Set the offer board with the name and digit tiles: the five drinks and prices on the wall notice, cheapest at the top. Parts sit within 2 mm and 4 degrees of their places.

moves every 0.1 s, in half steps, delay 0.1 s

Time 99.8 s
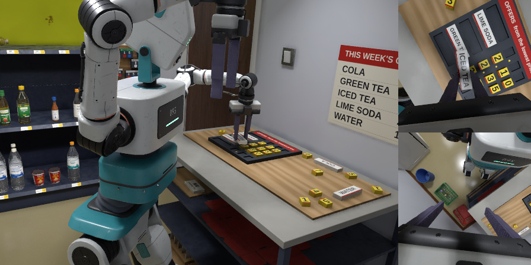C518 R518542460500600500530500595128e456504429 L549628629496599512596500530035e480562653

L441512558504470502500e433488495
L462520539504480502500
L477522524502488501500
L490514511
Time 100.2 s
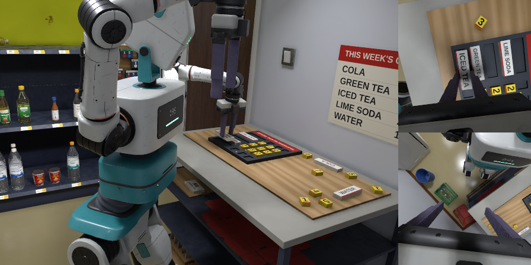C518 R518542460500600500530500595128e456504429 L538631639493599513588500547035e471560652

L496504503
hold
hold
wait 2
L500508500
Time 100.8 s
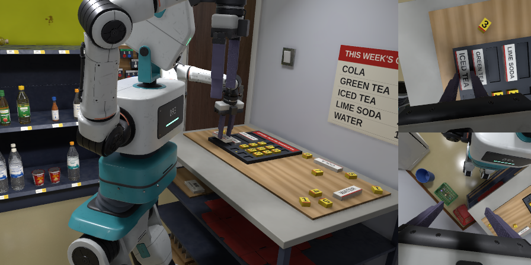C518 R518542460500600500530500595128e456504429 L536633640493599513587500549035e469560651

L501518498
L501518498
L500516500
L500514500
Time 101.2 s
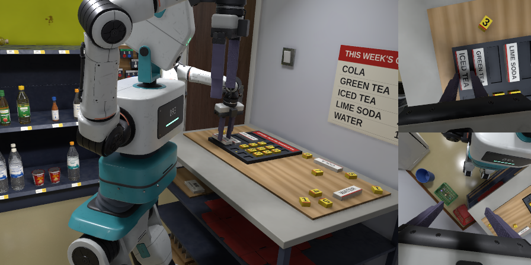C518 R518542460500600500530500595128e456504429 L536636640493599513587500549035e470559652

L500512500
L500508500
hold
L500500500501500498500
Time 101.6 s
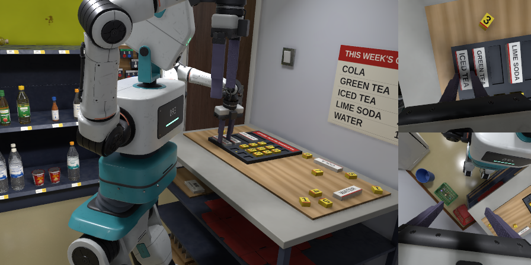C518 R518542460500600500530500595128e456504429 L536638640493599513587500549035e470559652

hold
hold
L500500500500500500510
L500500500500500500505
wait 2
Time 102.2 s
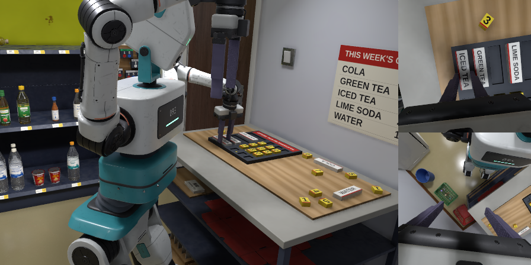C518 R518542460500600500530500595128e456504429 L536638640493599513587499549035e470559652

hold
hold
hold
hold
L500484500
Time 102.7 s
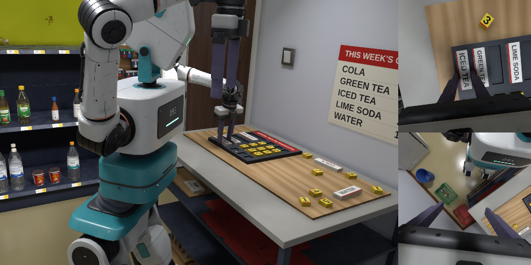C518 R518542460500600500530500595128e456504429 L536638640493599513587499549040e470559652

L501470503
L501464516497506501500
L500466531495516502500
L500474554493528501500
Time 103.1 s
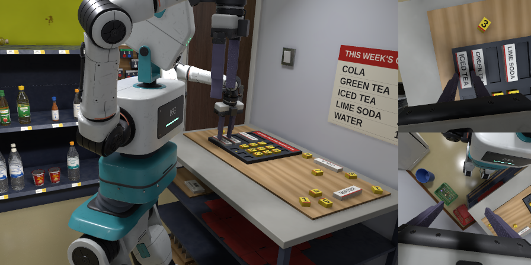C518 R518542460500600500530500595128e456504429 L537633642493599513588500548040e468559651

L501482572493538501500e479508498
L502490589491546500500e485512499
L502498598491550500500e493510501
L502502602492552498500e499510502
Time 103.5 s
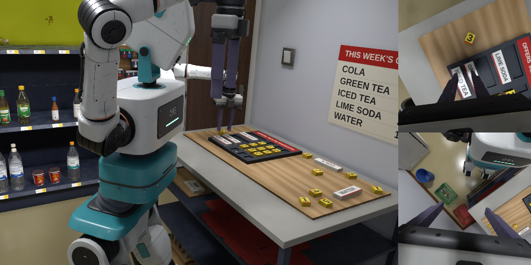C518 R518542460500600500531500595128e456504429 L537629656496600508597503523040e465560651

L502504598492552498500e512508504
L501510586495546497500e518510505
L500518570496538498500e518512505
L501526547497526496500e513514505
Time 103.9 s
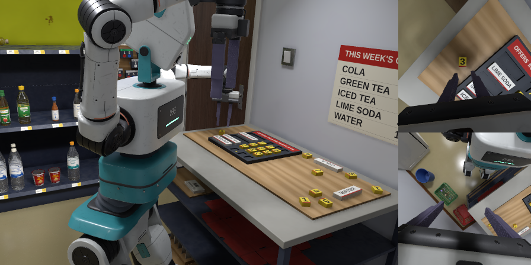C518 R518542460500600500531500595128e456504429 L537630677499600501599501486040e467562652

L502530528499514497500
L501522512
L501508503502502501500
hold
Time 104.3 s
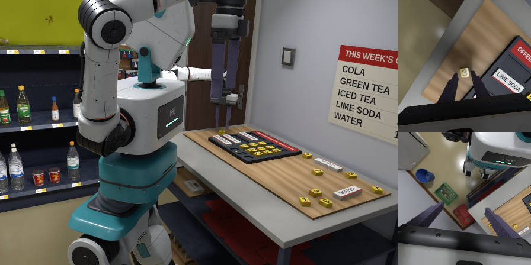C518 R518542460500600500530500595128e456504429 L537635684500600499596499474040e469564652

hold
hold
L500512500
L501522498
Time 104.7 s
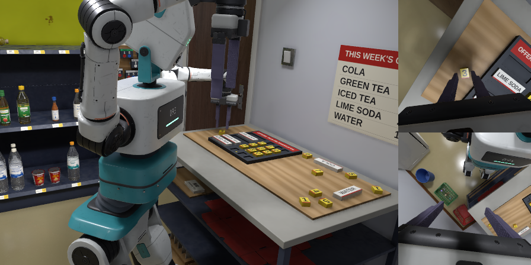C518 R518542460500600500530500595128e456504429 L537635684500600500596500473040e469564652

L503526499
L502524501500500500460
L500514500
L500506500
